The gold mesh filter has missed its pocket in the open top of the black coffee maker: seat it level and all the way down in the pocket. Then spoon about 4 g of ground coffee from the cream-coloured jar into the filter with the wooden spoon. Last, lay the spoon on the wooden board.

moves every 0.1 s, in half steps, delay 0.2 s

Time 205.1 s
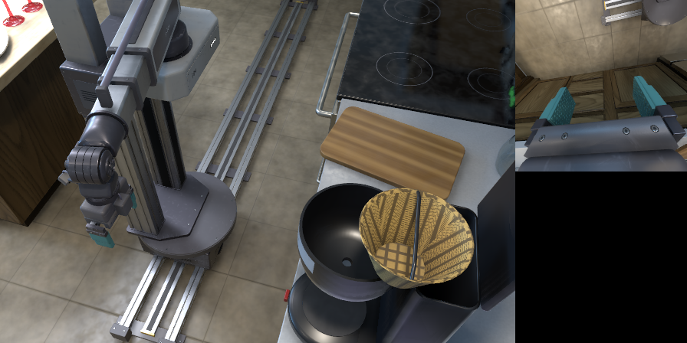C550 R424694383500600500528500596094e426645409

hold
R500498500
R500490500e500490500
R500480500e500480500
R500470500e500470500
R500462500e500462500
R500454500e500458500
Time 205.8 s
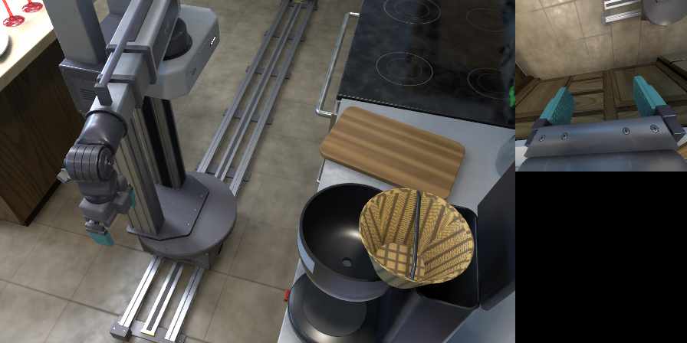C550 R424691383500600500528500596094e426641409

R500446500e500454500
R500442500e500454500
R500442500e500454500
R500442500e500456500
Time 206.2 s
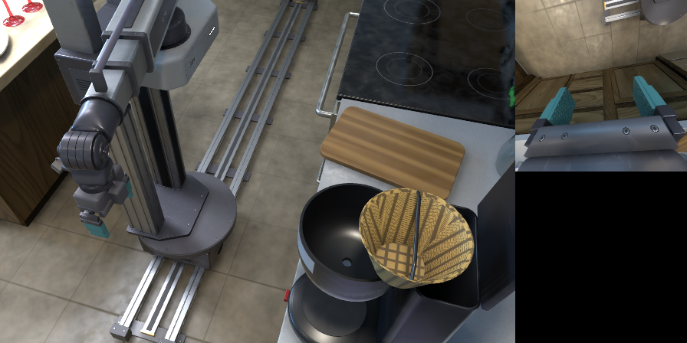C550 R424682383500600500528500596094e426632409

R500442500e500456500
R500442500e500456500
R500442500e500456500
R500444500e500456500
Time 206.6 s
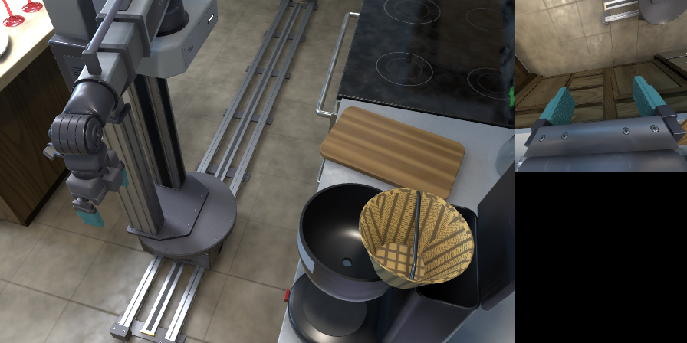C550 R424672383500600500528500596094e426622409

R500440500e500456500
R500440500e500456500
R500442500e500456500
R500442500e500456500
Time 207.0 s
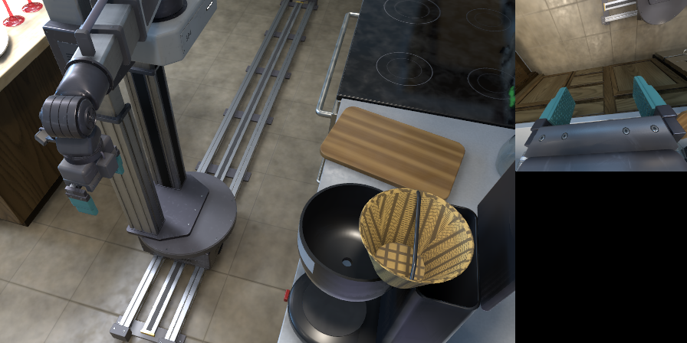C550 R424661383500600500528500596094e426612409

R500440500e500454500
R500442500e500456500
R500442500e500456500
R500440500e500456500
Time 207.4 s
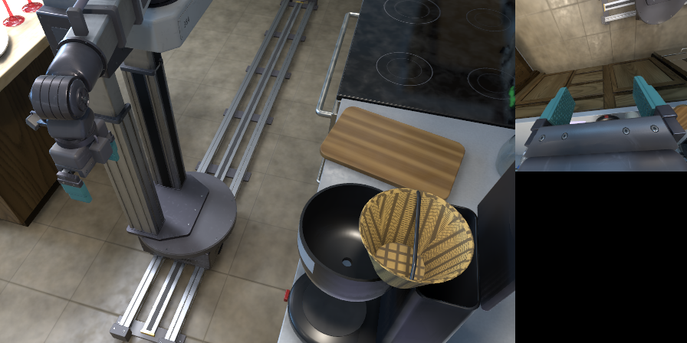C550 R424652383500600500528500596094e426602409

R500442500e500456500
R500444500e500456500
R500444500e500454500
R500448500e500456500
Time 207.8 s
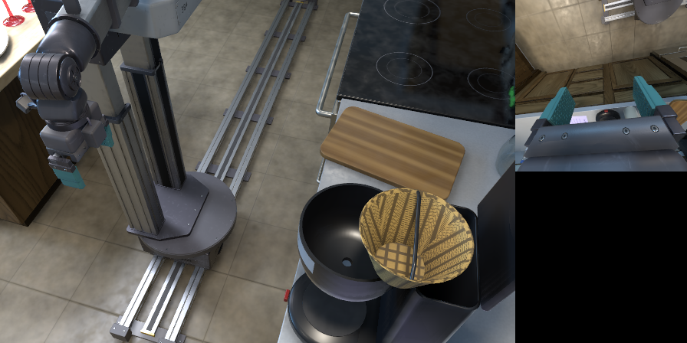C550 R424642383500600500528500596094e426592409

R500456500e500456500
R500468500e500468500
R500484500e500484500
hold
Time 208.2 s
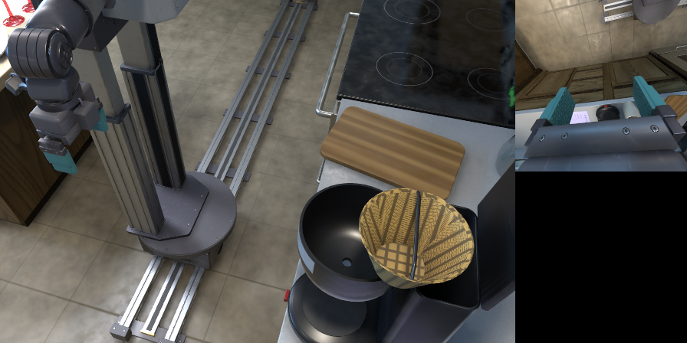C550 R424632384500600500528500596094e426583409

hold
R516500496501490510500
R534498489506480520500
R551496483506472528500
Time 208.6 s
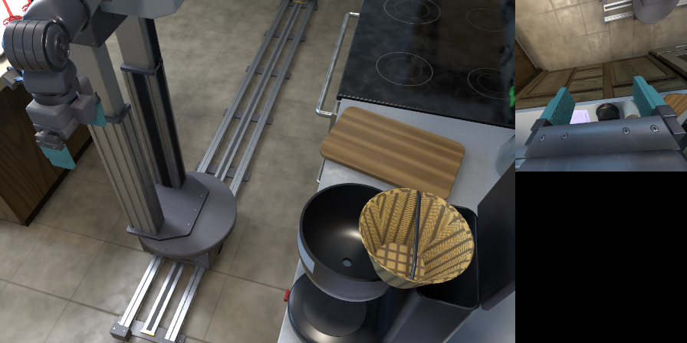C550 R424631383499600500527500596094e428582408

R564490479504466535500
R568486477501464538500
R572482473501464538500
R574478469499464538500
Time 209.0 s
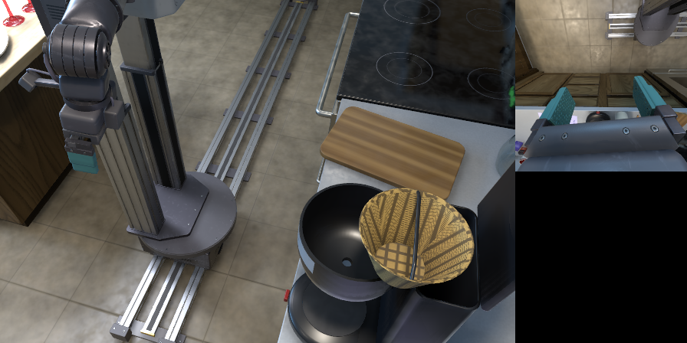C550 R436630380476597501505501600094e448582404

R579476466494464537500
R583472468493464535500
R591468466491464534500
R598464465487464533500
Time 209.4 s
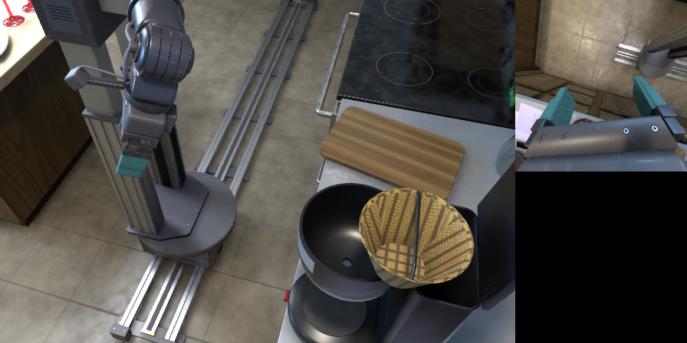C550 R452625373452587489478500598094e472583402

R605462466486462531500
R612458468483462531500
R617456470482464530500
R622456472482464527500
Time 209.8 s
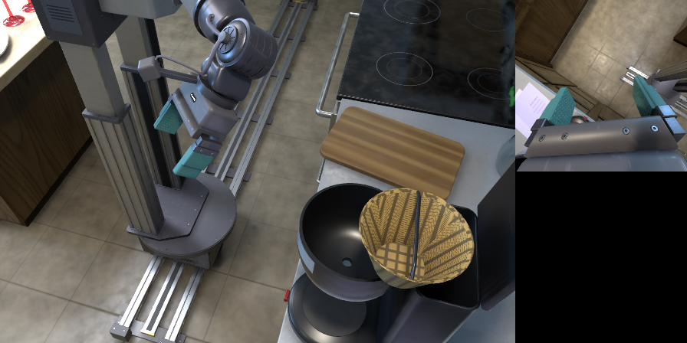C550 R477616365437569463450500586094e496582405

R627458475480462523500
R627458477480464520500
R627460480479466518500
R629462482480466514500
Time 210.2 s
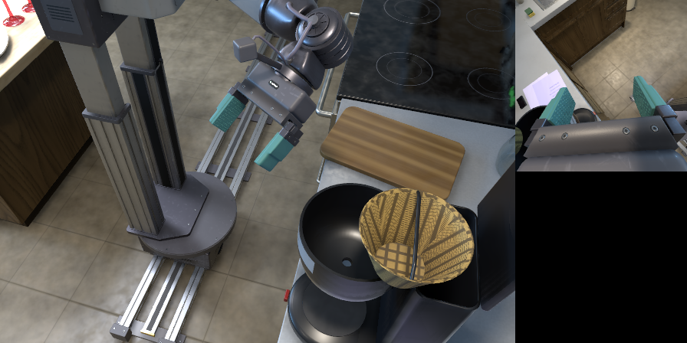C550 R504607360439550438429500570094e518582410

R632464482482466513500
R630466477483466511500
R627472475486466508500
R608480472489470506500
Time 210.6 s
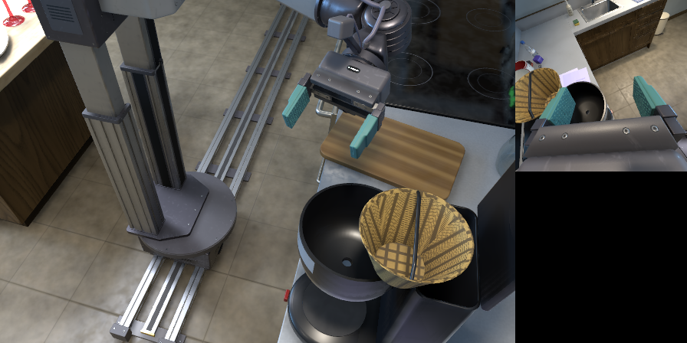C550 R532599356452534419414500551094e538582413

R581486473493478501500
R548494477497486500500
R527498484499490499500
R511500492
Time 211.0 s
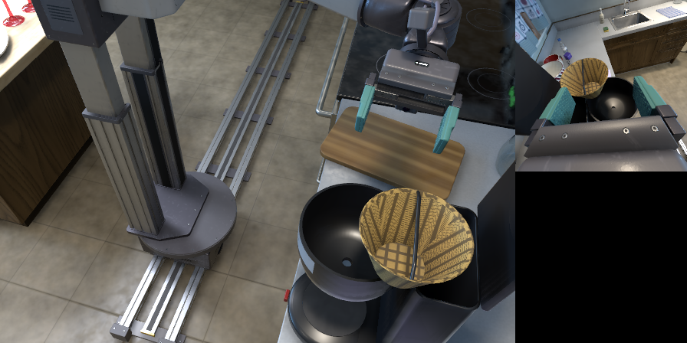C550 R549596351465529411407499537094e549582412

hold
hold
hold
hold
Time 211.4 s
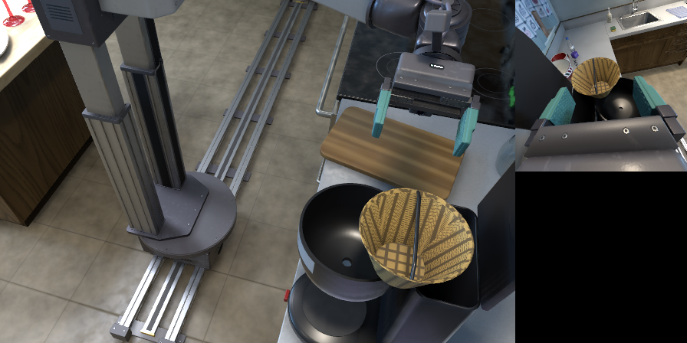C550 R552596350468528410406500534094e549582411

R497502483500500500493
R496504465501498499481
R493506448503498500500
R490508439503498500470
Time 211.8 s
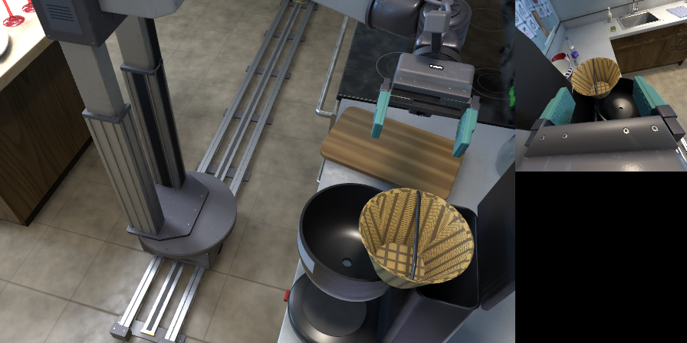C550 R551596348468529410406500533094e549582408

R490508436503496497500
R489506435503496497472
R490504434504496499500
R490506434504498499479
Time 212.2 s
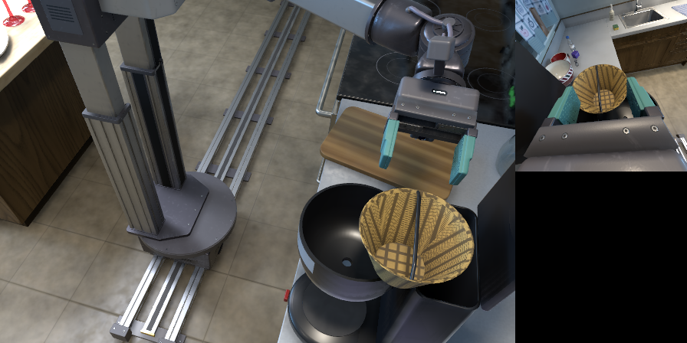C550 R550598335470531410405501531066e547583396

R492508438504498499500
R493512445506498497496
R496518465510498496500
R497522486513498496500
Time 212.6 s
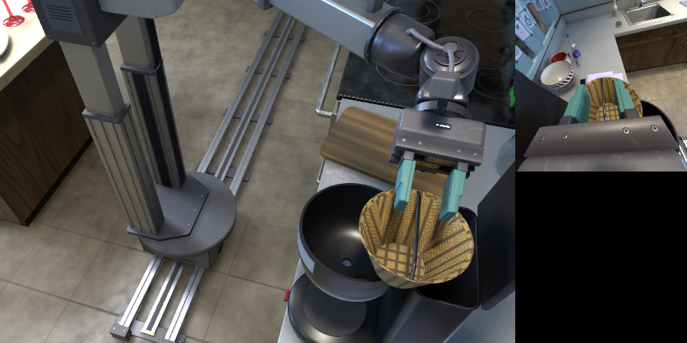C550 R548599321472535410405500530040e545582383

R499524499514498497500
R499524501516500496500
R500522500513500496500
R501516501508500497500
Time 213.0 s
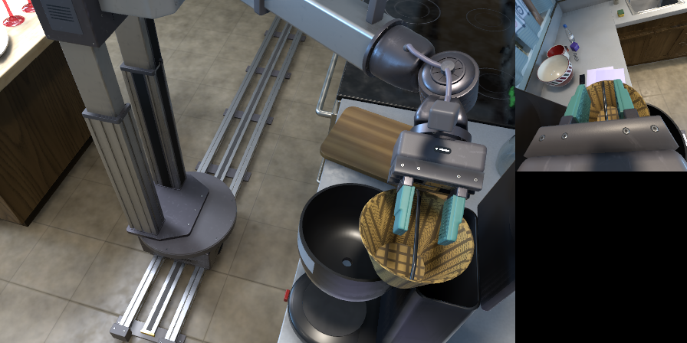C550 R547604318474544414404500529040e544582379

R501508501504500499500
hold
hold
R500500500500500500460
